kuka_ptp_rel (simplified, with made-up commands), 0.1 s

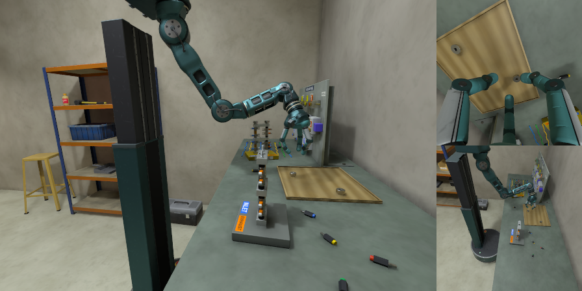R joints -14 24 88 -35 -91 -121, 546 51 143, 4 2 -100, -62 78 -1, 46, tips 0 -32 153, 28 16 153, -27 15 152. Torso joints 830. Base. Camera 410 -810 342, -21 96 -20, 98 21 -3

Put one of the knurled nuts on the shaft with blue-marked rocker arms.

PTP_REL {A1 -2.03, A2 0.97, A3 -5.69, A4 -0.64, A5 2.20, A6 3.68}
GRIP(46.4)
